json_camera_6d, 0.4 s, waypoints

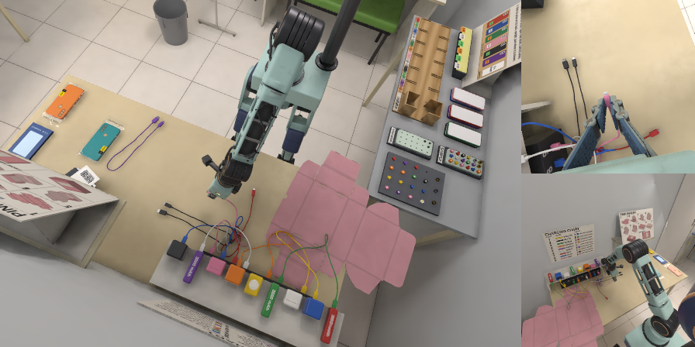R -164 66 1040, -37 29 88, 39 -81 43, 11. Base. Camera 1105, 10 -37 -92
{"arm": {"position": [-0.164, 0.066, 1.040], "rotation": [-0.841, -0.508, -0.184, 0.395, -0.810, 0.434], "gripper": 0.011}, "base": [0.000, 0.000, 0.000]}

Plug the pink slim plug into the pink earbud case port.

{"arm": {"position": [-0.130, 0.094, 0.989], "rotation": [-0.911, 0.045, -0.410, -0.203, -0.914, 0.351], "gripper": 0.000}, "base": [0.000, 0.000, 0.000]}
